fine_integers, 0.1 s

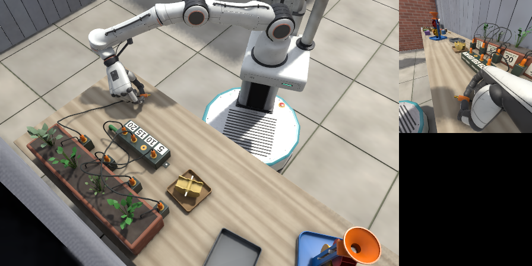R 405 -503 25, -17 49 -85, 94 33 0, 0, tips 25 49 154, 26 80 157, 9 61 92, -14 59 82, -30 58 74. Base. Camera 1199 -40 1086, -53 -13 -83, -26 96 1
40527,-50319,2545,-15391,-21657,-4334,22,2484,4904,15415,2625,7979,15663,936,6132,9244,-1379,5866,8185,-3038,5805,7412,0,0,0

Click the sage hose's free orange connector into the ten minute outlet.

40524,-50283,2492,-15378,-21642,-4347,0,2580,5533,15154,2721,7335,15363,936,6232,8944,-1479,6066,7985,-3038,5905,7212,-5,-8,0
